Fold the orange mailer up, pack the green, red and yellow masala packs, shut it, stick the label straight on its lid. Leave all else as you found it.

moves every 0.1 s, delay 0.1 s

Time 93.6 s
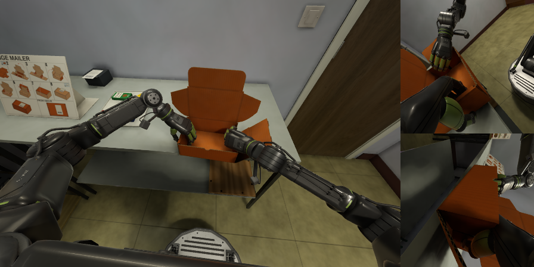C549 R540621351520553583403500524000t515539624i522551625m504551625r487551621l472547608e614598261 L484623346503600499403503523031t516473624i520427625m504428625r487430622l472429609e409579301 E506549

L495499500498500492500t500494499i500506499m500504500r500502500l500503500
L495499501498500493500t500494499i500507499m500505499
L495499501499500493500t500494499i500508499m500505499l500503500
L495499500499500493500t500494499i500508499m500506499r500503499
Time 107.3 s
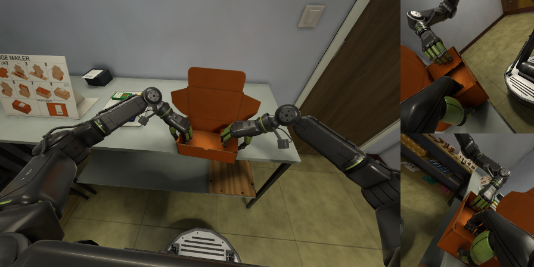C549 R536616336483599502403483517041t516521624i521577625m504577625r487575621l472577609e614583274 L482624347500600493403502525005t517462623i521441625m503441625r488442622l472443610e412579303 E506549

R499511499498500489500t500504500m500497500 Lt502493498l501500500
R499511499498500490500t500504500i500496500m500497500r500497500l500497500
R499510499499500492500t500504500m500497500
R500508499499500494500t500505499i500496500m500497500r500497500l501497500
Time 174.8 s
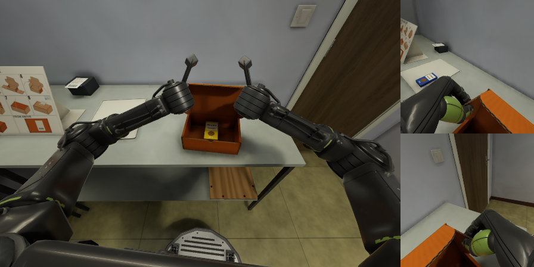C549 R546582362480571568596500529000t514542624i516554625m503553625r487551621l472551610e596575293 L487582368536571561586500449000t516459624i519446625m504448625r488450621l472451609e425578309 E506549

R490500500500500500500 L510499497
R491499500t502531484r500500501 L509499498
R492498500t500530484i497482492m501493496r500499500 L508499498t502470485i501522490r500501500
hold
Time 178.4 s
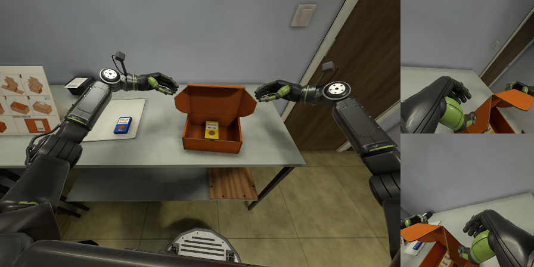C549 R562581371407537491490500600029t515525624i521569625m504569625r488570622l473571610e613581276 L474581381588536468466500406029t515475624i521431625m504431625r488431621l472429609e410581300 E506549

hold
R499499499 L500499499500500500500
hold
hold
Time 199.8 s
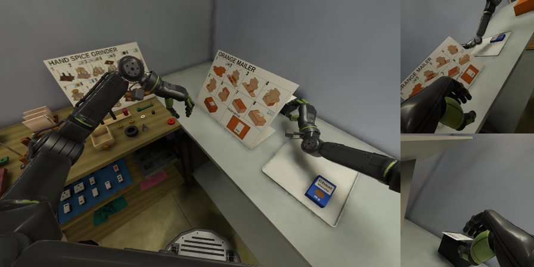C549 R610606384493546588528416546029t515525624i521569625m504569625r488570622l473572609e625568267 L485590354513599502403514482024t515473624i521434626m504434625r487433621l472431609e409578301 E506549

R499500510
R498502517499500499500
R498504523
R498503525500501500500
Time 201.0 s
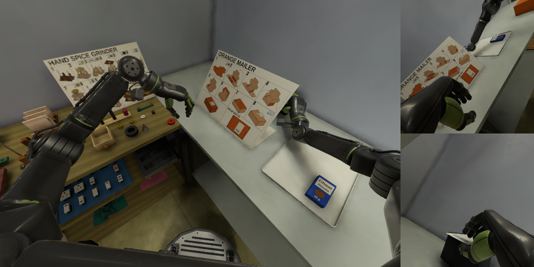C549 R609609401494547588528416547019t515530624i521564625m504563625r488563622l472566609e613573280 L485590354513599502403514482024t515473624i521434626m504434625r487433621l472431609e409578301 E506549

Rt500503500i500495500m500495500r500494500l500494500
Rt500504500i500495500m500495500r500494500l500494500
Rt500504500i500495500m500495500r500499499l500494500
Rt500504500i500495500m500494500l500495500
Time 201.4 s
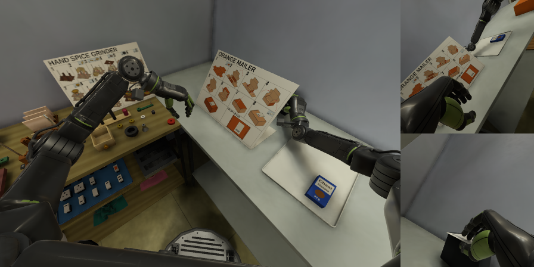C549 R609609401494547588528416547008t515534624i521557625m504556626r487556623l472557610e613573280 L485591354513599502403514482024t515473624i521434626m504434625r487433621l472431609e409578301 E506549

Rt500504500i500495500m500495500
Rt500501500i500498500m500499499l501496500
Rt500505498i500498499m500498498
Rt501506498m500497498
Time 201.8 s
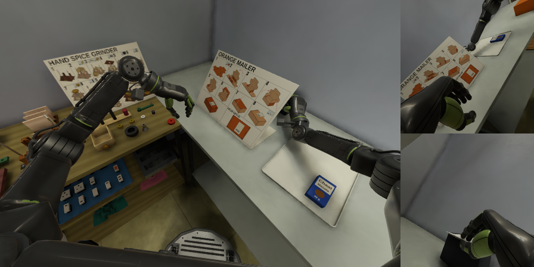C549 R609609401494547588527416546003t515536625i521553626m504555627r488556621l472553610e613573281 L485591354513599502403514482024t515473624i521434626m504434625r487433621l472431609e409578301 E506549

Rt501507498i499497499m500495498
Rl500498499
Rt500505499
hold
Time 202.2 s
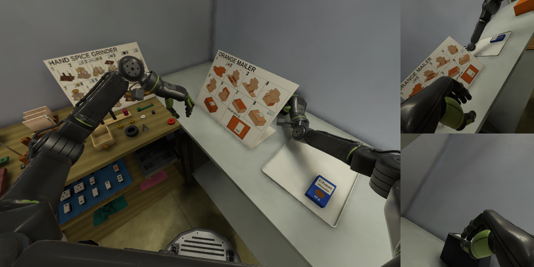C549 R609608401494547588527416546000t515538624i521552625m503555626r488556621l472551610e613573281 L485591354513599502403514482024t515473624i521434626m504434625r487433621l472431609e409578301 E506549

hold
R500498499
R500494499
R503488499e503491500
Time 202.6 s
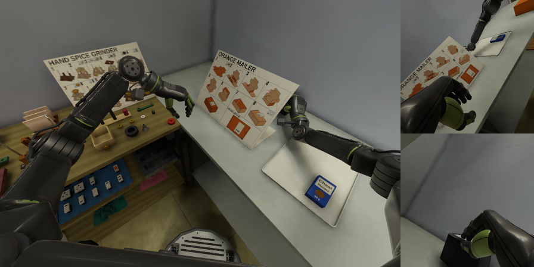C549 R609608401494547588527416547000t515539624i520552625m503554626r488556621l473550609e614573280 L485591354513599502403514482024t515473624i521434626m504434625r487433621l472431609e409578301 E506549

R505482499i500496499
R509476495m501497500
R513473490m500499500
R516470484m500499500
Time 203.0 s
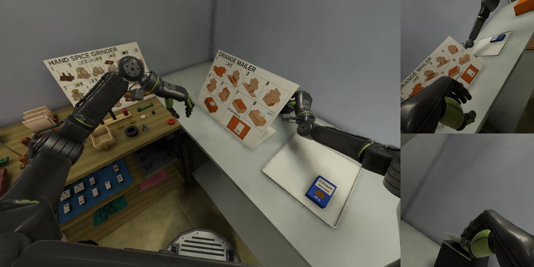C549 R613599399494547588528416547000t515539624i521551625m504552626r488556621l473550609e619567277 L485591354513599502403514482024t515473624i521434626m504434625r487433621l472431609e409578301 E506549

R516470480501500500500t499503499
R515471475502501500500i500497499
R512472469502501501500
R510473464503501502500e520485465
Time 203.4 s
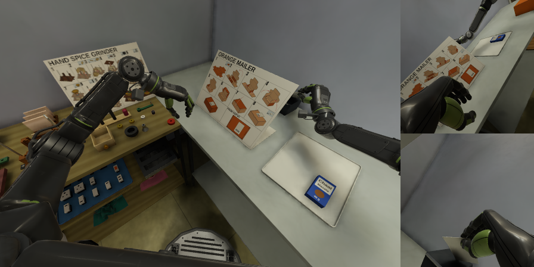C549 R620587388495546589529416545000t515539624i521551625m504552626r488556621l473550609e628561265 L485591354513599502403514482024t515473624i521434626m504434625r487433621l472431609e409578301 E506549

R508475460503501501500e518486463
R503480456502501501500t500504499e516489460
R497483453502501501500t500505498i500496498
R492487449t500506498
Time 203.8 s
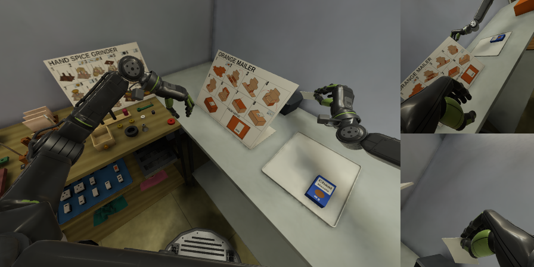C549 R622580372496543590532415542000t515539624i521551625m504552626r488556621l473550609e634556252 L485590354513599502403514482024t515473624i521434626m504434625r487433621l472431609e409578301 E506549

R489489447
R488491448
R488492453
R491494465
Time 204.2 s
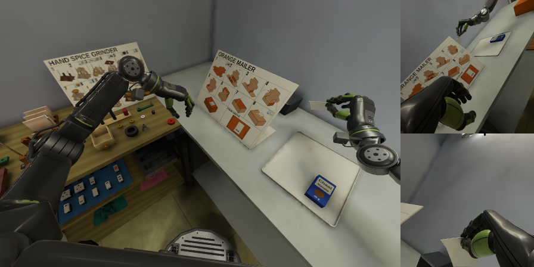C549 R618575348496542591532415541000t515539624i521551625m504552626r488556621l473550609e637553227 L485590354513599502403514482024t515473624i521434626m504434625r487433621l472431609e409578302 E506549

R494496477
R496498489t499504499
Rt499503500i499497499
hold
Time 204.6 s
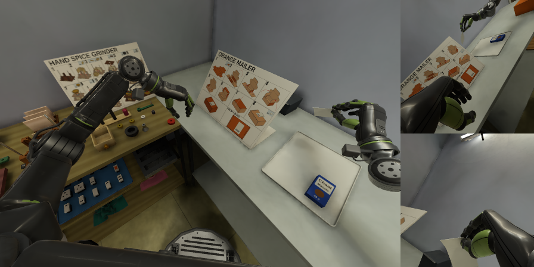C549 R616575342496542591532415541000t515539624i521551625m504552626r488556621l473550609e637552221 L485591354513599502403513482024t515473624i521434626m504434625r487433621l472431609e409578302 E506549

Rt499503499
hold
B497496495
B492490486
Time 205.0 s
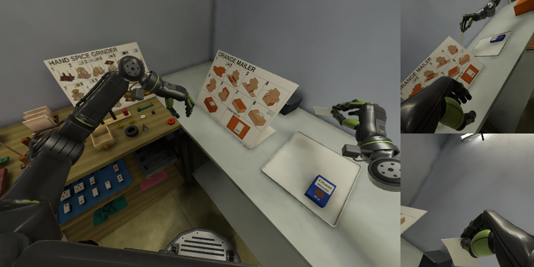C549 R616575342496542591532415541000t514539624i521551625m504552626r488556621l473550609e637552221 L485591354513599502403514482024t515473624i521434625m504434625r487433621l472431609e409578302 E506549

B487483476
B482476466
B476469457
B471464449
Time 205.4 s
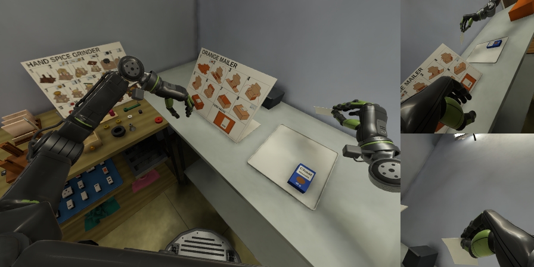C549 R617574341496542591532415541000t514539624i520551625m504552626r488556621l473550609e638552220 L485591353514599502403514482024t515473624i521434625m504434625r487433621l472431609e409578301 E506549

B467460442
B464456435
B461452430
B458450427
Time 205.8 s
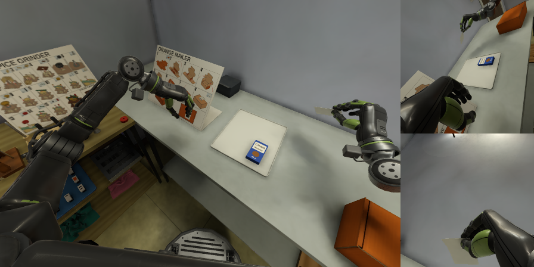C549 R617575341496542591532415541000t514539624i520551625m504552626r488556621l473550609e637552220 L485591354513599502403514482024t515473624i521434625m504434625r487433621l472431609e409578301 E506549

B456449424
B455448422
B456447422
B457448424
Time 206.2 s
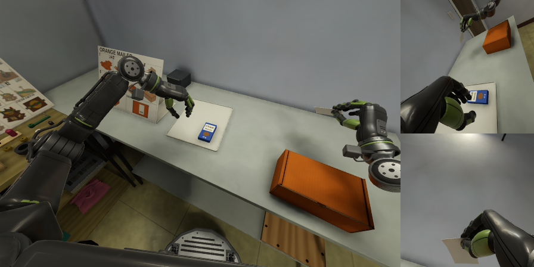C549 R616575341496542591532415541000t514539624i520551625m504552626r488556621l473550609e634552227 L485590354513599502403513482024t515473624i521434626m504434625r487433621l472431609e403578301 E506549

B458450427
B460453431
B464456436
B468460442
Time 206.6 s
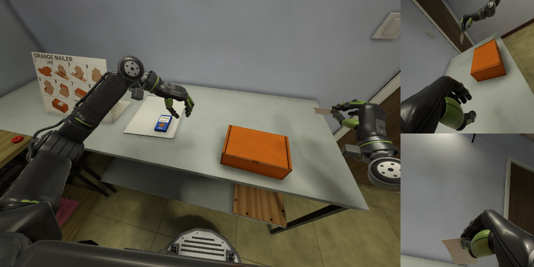C549 R616575342496542591532415541000t514539624i520551625m504552626r488556621l473550609e634552227 L484590354513599502403513482024t515473624i521434626m504434625r487433621l472431609e403578301 E506549

B472465450
B477471458
B482477467
B487483476
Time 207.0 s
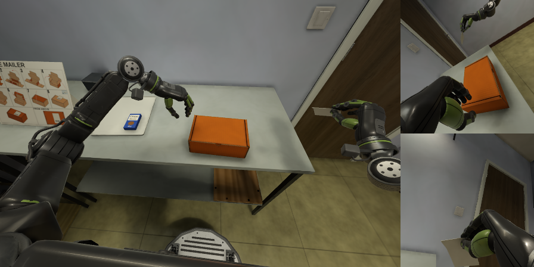C549 R616575342496542591532415541000t514539624i520551625m504552626r488556621l473550609e636552222 L484590354513599502403513482024t515473624i521434626m504434625r487433621l472431609e408578302 E506549

B492490486
hold
hold
hold
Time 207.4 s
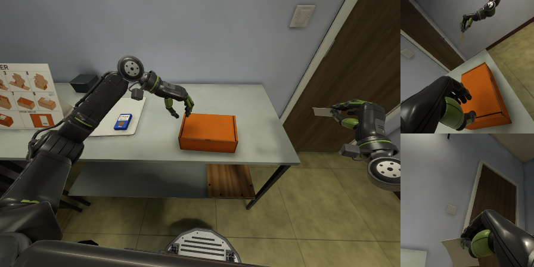C549 R616575342496542591532415541000t514539624i520551625m504552626r488556621l473550609e637552222 L484590354513599502403513482024t515473624i521434626m504434625r487433621l472431609e408578302 E506549

hold
hold
hold
hold
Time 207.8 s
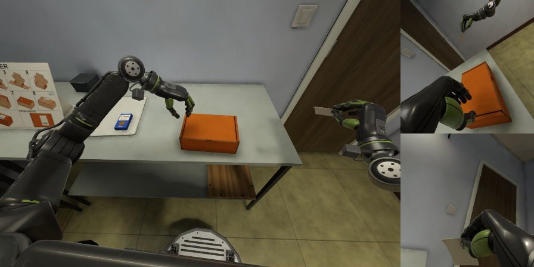C549 R617575342496542591532415541000t514539624i520551625m504552626r488556621l473550609e637552221 L485591354513599502403513482024t515473624i521434626m504434625r487433621l472431609e409578302 E506549

hold
hold
R490499501500497500500 L500500501
R479500502501494501500 L503500503501501501500
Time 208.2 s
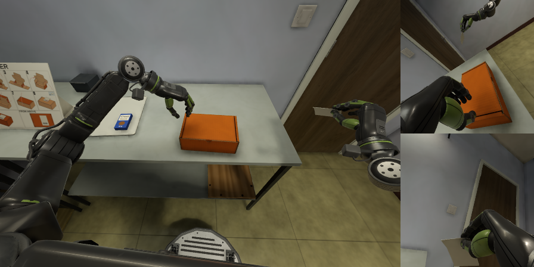C549 R615575342494542590531415542000t514539624i520551625m504552626r488556621l473550609e637552222 L485591354513599502403514482024t515473624i521434626m504434625r487433621l472431609e409578302 E506549

R464501504501490501500 L506500505502502503500
R452503507501486502500 L507501508503502503500
R444503508502483502500 L508502510504502503500
R441503509502482502500 L509503511504502504500
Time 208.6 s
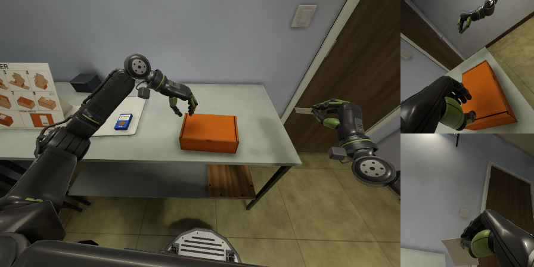C549 R595576345475540588525415546000t514539624i520551625m504552626r488556621l473550609e637554230 L488592358509599506402510485024t515473624i521434625m504434625r487433621l472431609e413576305 E506549

R440503509502482502500 L509502510503502504500
R441503509502483503500 L509502510503502504500
R441503508502483503500t501504499e492508540 L509502510504503504500
R443503508502484502500e489508541 L509502510504503504500
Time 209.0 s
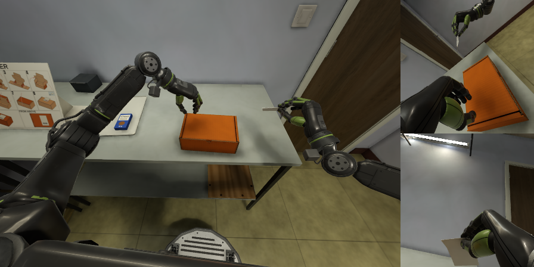C549 R568578349452536580516414549000t514539624i520551625m504552626r488556621l473550609e635558246 L493593363503599510401504489024t515473624i521434626m504434625r487433621l472431609e420574309 E506549

R446504508501486502500e487510539 L507501508503502503500
R449506507501488502500e485510538 L506501506502501502500
R451506505501489502500e483510536 L503501504502501501500
R452507505501490503500e482511534 L502499502
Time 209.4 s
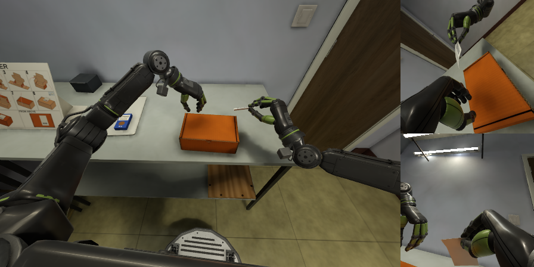C549 R545581352436533569508413549000t515539624i520551625m504552626r488556621l473550609e629562262 L496594367499599514400500492024t515473624i521434626m504434625r487433621l472431609e424573310 E506549

R455507505500491503500
R459506504500491502500 L499499499
R469503503501493501500
R479502502501496501500
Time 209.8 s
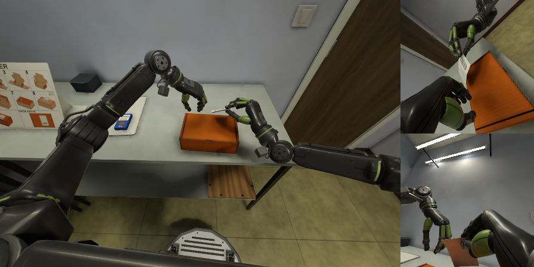C549 R527584354426531560505413550000t515539624i520551625m504552626r488556621l473550609e621567274 L496594367499599514400501492024t515473624i521434626m504434625r487433621l472431609e424573310 E506549

R490501500
hold
R500498499
hold
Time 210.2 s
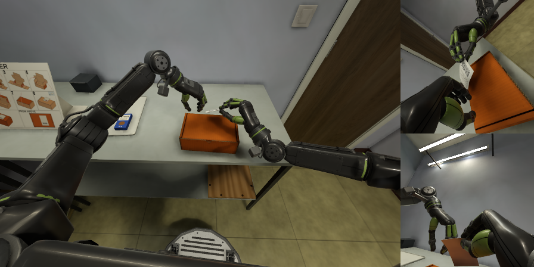C549 R524584355425530560505413550000t515539624i520551625m504552626r488556621l473550609e619568276 L496594367500599514400501492024t515473624i521434626m504434625r487433621l472431609e424573310 E506549

hold
hold
R499502497
R499506494501500500500
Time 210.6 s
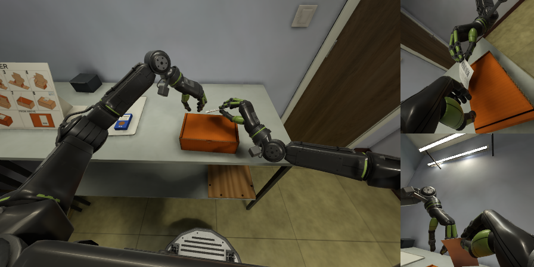C549 R524585354426530560505413549000t515539624i520551625m504552626r488556621l473550609e619569276 L496594367500599514400501492024t515473624i521434626m504434625r487433621l472431609e424573310 E506549

R499512492502500500500
R499517490e498507500
R499519490
R499519491499500500500
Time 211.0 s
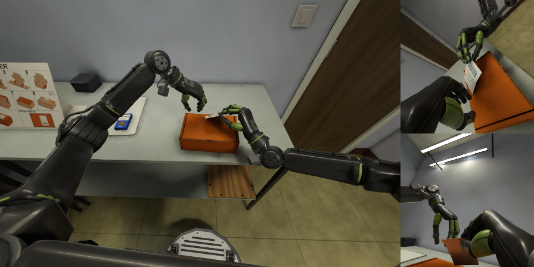C549 R524591351425529560505412548000t515539624i520551625m504552626r488556621l473550609e618572275 L496594367500599514400501492024t515473624i521434626m504434625r487433621l472431609e424573310 E506549

R499518492497500500500
R499516493496500500500
R499515494495500500500
R499513495494500500500
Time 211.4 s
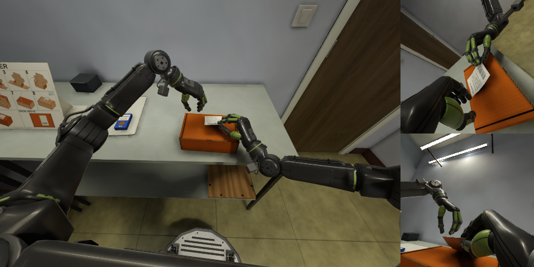C549 R524599348425532558505415553000t515539624i520551625m504552626r488556621l473550609e618575274 L496594367500599514400501492024t515473624i521434626m504434625r487433621l472431609e424573310 E506549

R499509496495500500500
R500505498
R500502498499500500500
hold
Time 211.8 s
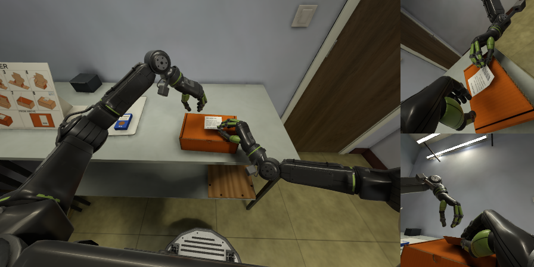C549 R524603347425535557505418557000t515539624i520551625m504552626r488556621l473550609e618576274 L496594367500599514400501492024t515473624i521434626m504434625r487433621l472431609e424573310 E506549

hold
hold
Rt499504499
hold
hold
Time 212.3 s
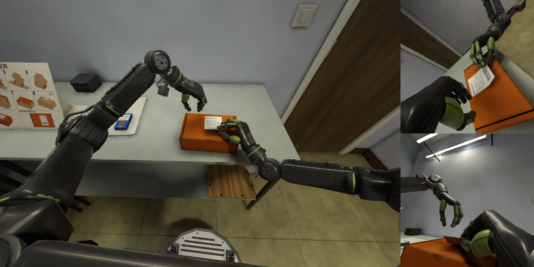C549 R524603347425535557505418557000t515539624i520551625m504552626r488556621l473550609e618576274 L496594367500599514400501492024t515473624i521434625m504434625r487433621l472431609e424573310 E506549

R501499499
hold
hold
hold
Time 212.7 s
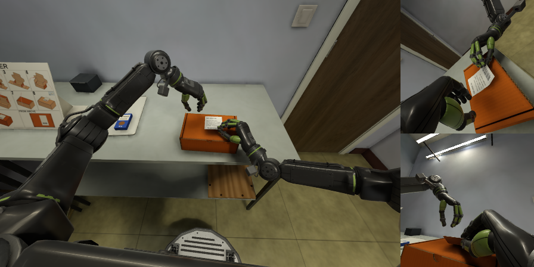C549 R524603347425535557505418557000t514539624i520551625m504552626r488556621l473550609e618576273 L496594367500599514400501492024t515473624i521434626m504434625r487433621l472431609e424573310 E506549

L504500498500500501500t500497499i500502499r500503500l500503500
L510502498t501488497i500507498m500502499
R499498499500501500500 L518503497t500496499i500502499m500501500
R499498499500502500500 L525505497t501487496i500507498m500503499
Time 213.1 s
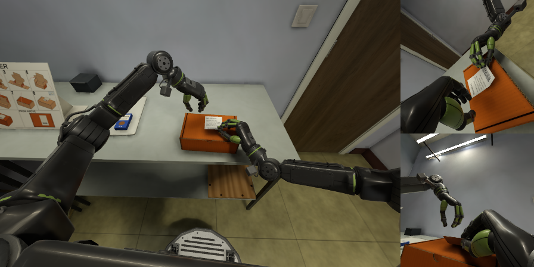C549 R524603347426535557505418557000t514539624i520551625m504552626r488556621l473550609e618576274 L499595367499599514400500492015t515467623i521438624m504434624r487435621l472433609e427573311 E506549

R498499498500502500500 L529506496t502480492i500510497m500506498
R498499498500502500500 L530507496t503477491i499512496m500507498
R498499498500502500500 L529506496t499508503i500495502m500499501
L526505497t499510505i500496502m500498502
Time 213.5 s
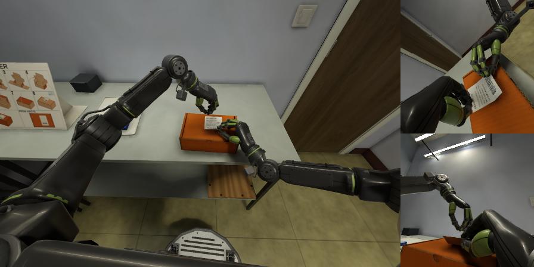C549 R524603347427535559507418557000t514539624i520551625m504552626r488556621l473550609e618576274 L510598366498599514400499492000t516452618i521444623m504440623r487436621l472434609e434574313 E506549

L519504497t499517506i501494502m500496502
L512502497m500499501
L505501498i500498501
hold
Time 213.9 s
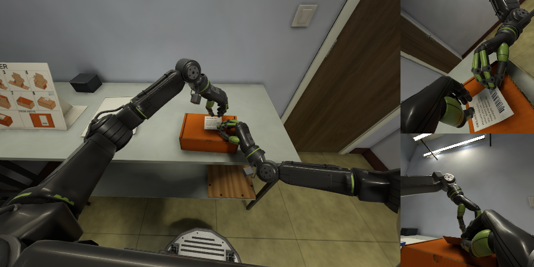C549 R523603347428535560508418557000t514539624i520551625m504552626r488556621l473550609e618577273 L519600365498599514400499492016t515468624i521437625m504437625r487436621l472434609e441574314 E506549

hold
hold
hold
hold
R498499499 L498498499
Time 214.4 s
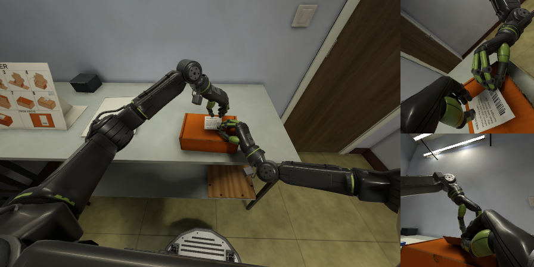C549 R524603347428535560507418557000t514539624i520551625m504552626r488556621l473550609e618577274 L519600365499599514400500492017t515469624i521437626m504437625r487436621l472434609e441575314 E506549

hold
hold
hold
L500502498
L501505497
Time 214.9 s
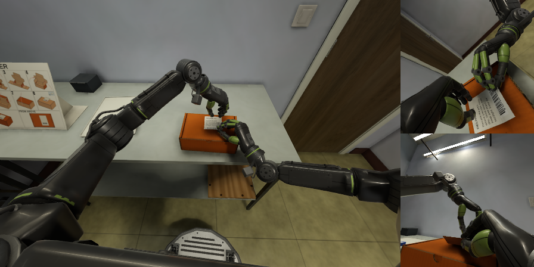C549 R523603347428535560507418557000t514539624i520551625m504552626r488556621l473550609e618577274 L519600365499599514400500492017t515469624i521437626m504437625r487436621l472434609e440575314 E506549

L501510495
L502512494500499500500
L501511495
Rt501504499 L500508497
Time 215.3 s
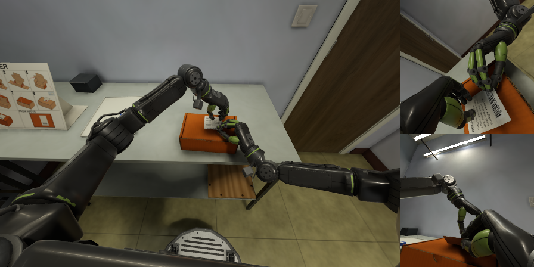C549 R523603347428535560507418557000t514539624i520551625m504552626r488556621l473550609e618577274 L520605363498599514400499491017t515469624i521437626m504437625r487436621l472434609e440578313 E506549

L499505501
L499505505
L499504509
L499503511i500498500
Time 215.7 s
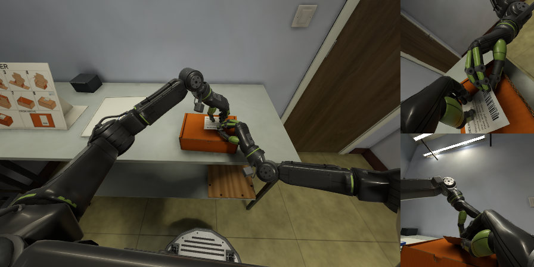C549 R523603347428535560507418557000t514539624i520551625m504552626r488556621l473550609e618577274 L521606365499599514400500491017t515469624i521439625m504437625r487436621l472434609e442578313 E506549

R499499500 L498503509i500497501
L498503505t499501500i500496501
L498503499
L498503493i500496501
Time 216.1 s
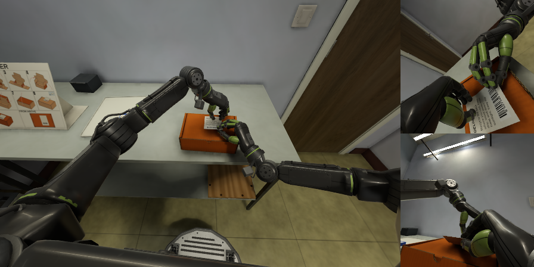C549 R523603347428535560507418557000t514539624i520551625m504552626r488556621l473550609e617577274 L521606367499599514400500491017t516469624i521438625m504437625r487436621l472434609e443577314 E506549

L497503488
L497503486
L497503488i501497501
L498503492i501497501
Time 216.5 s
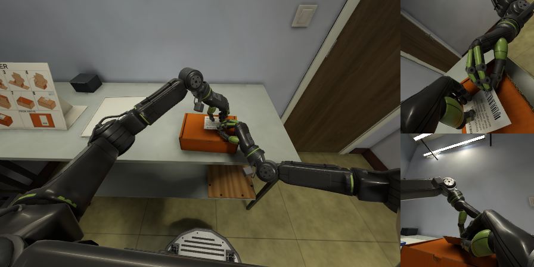C549 R523603347428535560507418557000t515539624i520551625m504552626r488556621l473550609e618577274 L520606363499599514400500491019t515470624i521436625m504437625r487436621l472434609e440579312 E506549

L498503495
Le498499500
Li501499500
hold
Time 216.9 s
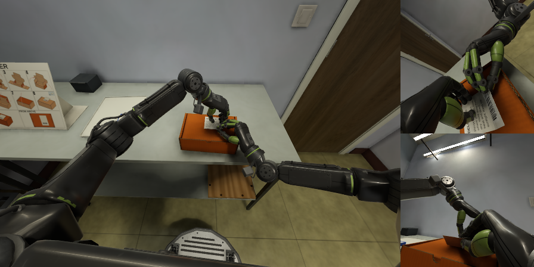C549 R523603347428535560507418557000t515539624i520551625m504552626r488556621l473550609e618577274 L520606362499599514400500491019t515470624i521436626m504437625r487436621l472434609e439578312 E506549

Rt500503499i500498499m500499500
Rt500501500i500499500
R499498499t500499500i500501500m500501500r500501500l500501500
Rt500497500i500503500m500504500r500504500l500504500 Li501500501
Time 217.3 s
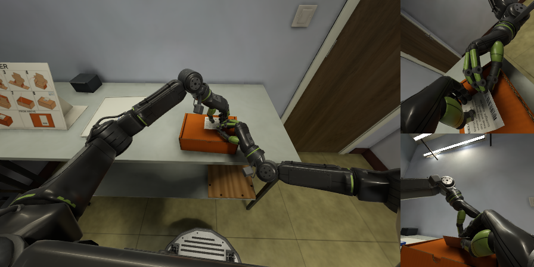C549 R523603347428535560507418557000t515539624i521552625m504552626r488556621l473550609e618577274 L520606362499599514400500491019t515470624i521436625m504437625r487436621l472434609e439578312 E506549

Rt500495500i500507501m500506500r500506500l500505500
Rt500491500i500510500m500510500r500506500l499511500
Rt501491500r500503500l500508500
Rt501492499l500507500
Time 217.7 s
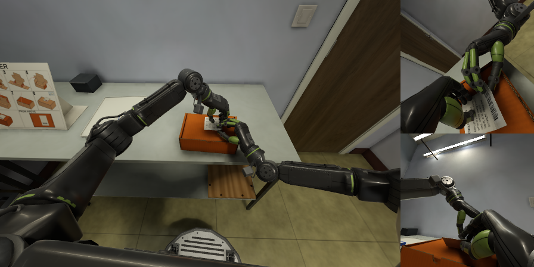C549 R523603347428535560507418557012t514532624i521559626m504560626r488562621l472558609e618577274 L520606362499599514400500491019t515470624i521436626m504437625r487436621l472434609e439578312 E506549

Rl500505500
hold
Rt502500500
R499498499t502501500l500501500
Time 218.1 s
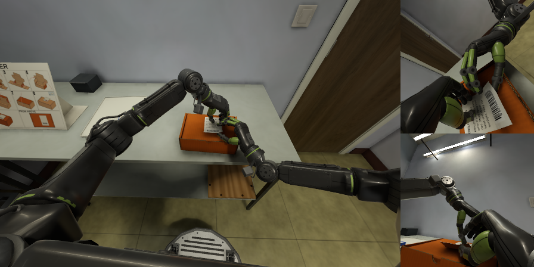C549 R523603347428535560507418557022t514525624i521562625m504563626r488563621l472564609e618577274 L520606362499599514400501491019t515470624i521437626m504437625r487436621l472434609e439578312 E506549

R499497499t502502500
R499495499t502503500 Li500500499
R500495498t502504500
R500496497
